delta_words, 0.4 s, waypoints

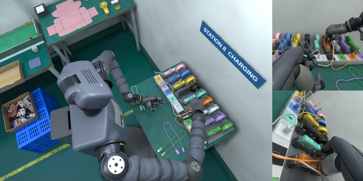R 247 1142 440, 31 92 24, -16 -20 97, 0, tips 7 45 121, 17 57 127, 7 45 63, -10 43 56, -22 42 51. L 3 1114 426, 53 70 -48, -78 18 -60, 11, tips 17 -28 107, 18 -66 108, 7 -44 74, -10 -40 66, -21 -39 60. Base. Camera 1224, -12 88 45, 99 14 0

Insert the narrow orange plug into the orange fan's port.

R right 3 down 17 near 9 tipnear 1 tipleft 1t512527486i507462478m500500500r500500500l500500500 L right 2 down 1 tipaway 0 close 1t500500500i500500500m500500500r500500499l500500500 B500500500
